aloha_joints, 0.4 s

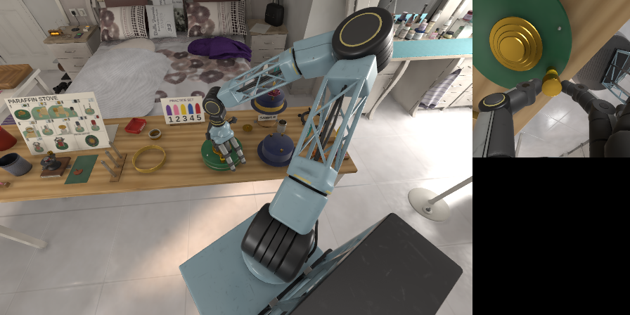R joints 70 53 71 126 -64 57 -145, 541 -129 135, -4 1 -100, -99 -11 4, 25, tips 0 -25 175, 30 122 159, 0 24 177, -30 122 159. Torso joints 567. Base. Camera 1 160 871, 50 -35 -79, -57 -82 0
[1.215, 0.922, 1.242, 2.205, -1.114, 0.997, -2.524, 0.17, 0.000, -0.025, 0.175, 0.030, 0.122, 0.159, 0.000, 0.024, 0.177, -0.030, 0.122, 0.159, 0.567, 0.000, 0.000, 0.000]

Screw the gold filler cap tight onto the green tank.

[1.209, 0.930, 1.234, 2.209, -1.130, 0.999, -2.537, 0.07, 0.000, -0.006, 0.168, 0.030, 0.122, 0.159, 0.000, -0.005, 0.166, -0.030, 0.122, 0.159, 0.567, 0.000, 0.000, 0.000]
